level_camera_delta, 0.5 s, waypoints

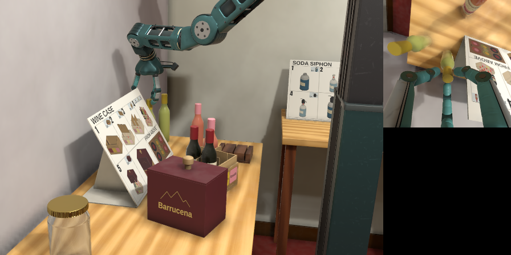R -144 349 1534, 0 100 0, -39 -1 -92, 34, tips 0 -25 152, 21 12 152, -22 13 152. Base. Camera 537, 1 28 96, 100 -2 0

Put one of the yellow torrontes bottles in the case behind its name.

R501501500500500500471t500509499i492495499m508496499
